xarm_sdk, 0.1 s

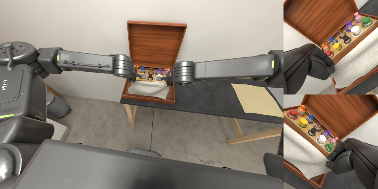R 488 -83 1022, 0 0 -100, 100 0 0, 0, tips 13 38 102, 15 49 105, 3 48 105, -10 43 102, -23 44 92. L 488 109 1022, 0 0 -100, -100 0 0, 0, tips 12 -39 101, 16 -48 106, 3 -46 104, -11 -41 102, -23 -43 92. Base. Head 8 55. Camera 125 14 1424, 56 8 -82, 14 -99 0
right.set_servo_cartesian([487.6, -82.5, 1022.1, 179.8, 0.3, 90.1])
right.set_gripper_position(0)
right.move_thumb(12.6, 38.1, 101.9)
right.move_index(15.3, 49.1, 105.2)
right.move_middle(2.7, 48.5, 104.8)
right.move_ring(-10.5, 42.9, 102.1)
right.move_little(-23.4, 44.5, 91.8)
left.set_servo_cartesian([488.1, 109.3, 1021.8, 179.9, -0.2, -89.7])
left.set_gripper_position(0)
left.move_thumb(11.7, -39.3, 101.2)
left.move_index(15.6, -48.4, 105.9)
left.move_middle(2.8, -45.7, 104.3)
left.move_ring(-10.7, -41.2, 102.4)
left.move_little(-23.3, -42.6, 91.6)
base.move(0.0, 0.0, 0.0)
head.move(8.1, 55.1)

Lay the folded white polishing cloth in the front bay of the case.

right.set_servo_cartesian([487.5, -83.9, 1022.2, 179.8, 0.1, 90.1])
right.move_thumb(16.6, 57.8, 91.7)
right.move_index(16.7, 33.4, 98.8)
right.move_middle(4.1, 41.1, 101.8)
right.move_ring(-10.5, 43.4, 102.1)
right.move_little(-23.2, 45.2, 91.8)
left.set_servo_cartesian([488.0, 108.2, 1022.0, 179.9, -0.1, -89.7])
left.move_thumb(15.7, -58.9, 90.3)
left.move_index(16.3, -30.6, 98.4)
left.move_middle(3.7, -40.5, 101.6)
left.move_little(-23.2, -42.6, 91.6)
base.move(-1.4, 10.6, 0.0)
